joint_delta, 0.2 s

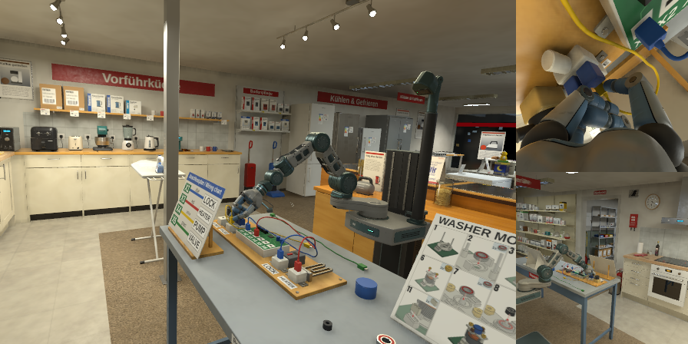R joints 42 -36 33 101 -6 -3 -8, 780 -148 73, 76 1 -65, 65 5 76, 0, tips 0 24 126, 16 0 154, 0 -18 91, -16 0 155. Torso joints 554. Base. Camera 1295 1003 467, -47 -87 -15, -88 47 5

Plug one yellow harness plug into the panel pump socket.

R498502513497501499500500t500504495i482500490m500495502r518500490 B500500500
